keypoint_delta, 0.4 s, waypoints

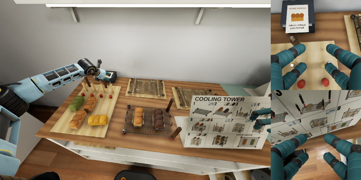R 509 349 164, 6 98 16, 95 0 -31, 27, tips 19 -22 131, 19 21 131, -19 21 131, -19 -21 131. L -229 411 563, 11 77 63, 99 0 -17, 32, tips 19 24 131, 19 -24 131, -19 -24 131, -19 24 131. Base. Head 6 44. Camera 1431, 0 69 72, 100 0 0

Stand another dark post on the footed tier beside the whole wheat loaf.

R500500500504500499496500502t500500500i500500500m500500500r500500500 L459506541494500505484499499t500500500i500500500m500501499r500499499 B500500500 E500500
